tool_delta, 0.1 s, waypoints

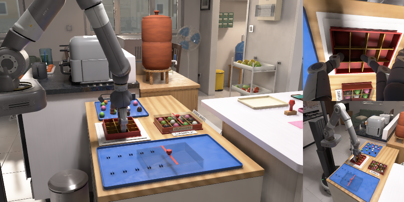R -143 481 1231, -2 100 9, -26 -10 96, 50, tips 0 -41 176, 30 125 157, 0 32 179, -30 125 157. Base. Camera 535, 0 29 96, 100 1 0

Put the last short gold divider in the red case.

R507557487500500500491t500509499i500500499m500498499r500500499 B501500500
